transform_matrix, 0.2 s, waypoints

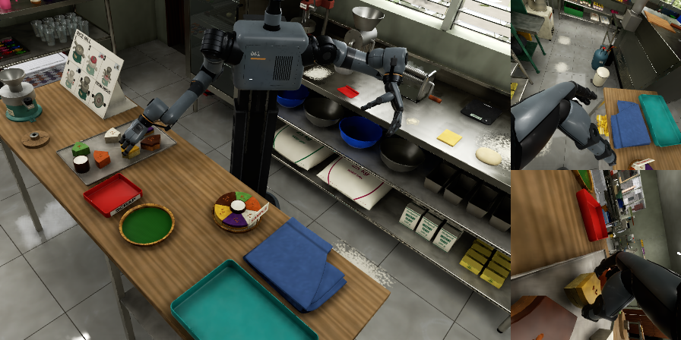R 173 -592 39, -18 -51 -84, 89 -45 8, 35, tips 16 9 124, 26 77 125, 6 44 71, -13 40 63. L 513 305 430, 32 -70 -64, -61 -67 42, 96, tips 17 13 122, 29 -106 124, 6 -107 125, -18 -107 121. Base. Camera 1587 -309 1188, -73 15 -67, 12 99 9
right matrix: 0.418 0.891 -0.180 0.173 0.738 -0.448 -0.505 -0.592 -0.530 0.079 -0.844 0.039; gripper: 0.035; thumb: 0.016 0.009 0.124; index: 0.026 0.077 0.125; middle: 0.006 0.044 0.071; ring: -0.013 0.040 0.063
left matrix: 0.721 -0.615 0.321 0.513 -0.256 -0.666 -0.701 0.305 0.644 0.423 -0.637 0.430; gripper: 0.096; thumb: 0.017 0.013 0.122; index: 0.029 -0.106 0.124; middle: 0.006 -0.107 0.125; ring: -0.018 -0.107 0.121
base: 0.000 0.000 0.000

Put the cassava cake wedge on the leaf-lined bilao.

right matrix: 0.418 0.891 -0.179 0.173 0.738 -0.448 -0.506 -0.592 -0.531 0.079 -0.844 0.045; gripper: 0.020; thumb: 0.018 0.025 0.123; index: 0.025 0.063 0.123; middle: 0.006 0.044 0.068; ring: -0.013 0.040 0.060
left matrix: 0.721 -0.615 0.321 0.513 -0.256 -0.666 -0.701 0.306 0.645 0.423 -0.637 0.430
